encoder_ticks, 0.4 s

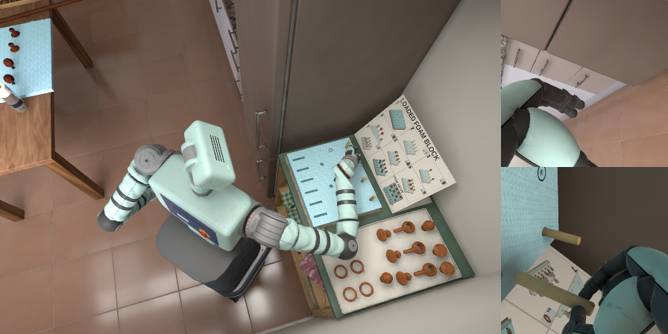R joints 28 58 -26 104 33 -54 2, 585 -360 965, 59 -54 -60, 71 71 5, 2, tips 15 28 90, 16 47 92, 5 37 53. L joints -57 17 0 109 6 0 -6, 83 384 692, 17 29 -94, -98 8 -16, 81, tips 13 10 103, 18 -89 104, 3 -90 105. Torso joints 287. Base. Camera -178 -358 2216, 33 26 -91, 57 -82 -3
2368,2710,1748,3227,2422,1434,2070,2,15,28,90,16,47,92,5,37,53,1398,2245,2048,3285,2115,2045,1982,81,13,10,103,18,-89,104,3,-90,105,287,0,0,2048

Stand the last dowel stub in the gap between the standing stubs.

2330,2702,1744,3215,2300,1548,2022,0,16,32,88,16,42,89,5,38,53,1398,2245,2048,3285,2115,2045,1982,81,13,10,103,18,-89,104,3,-90,105,287,0,0,2048
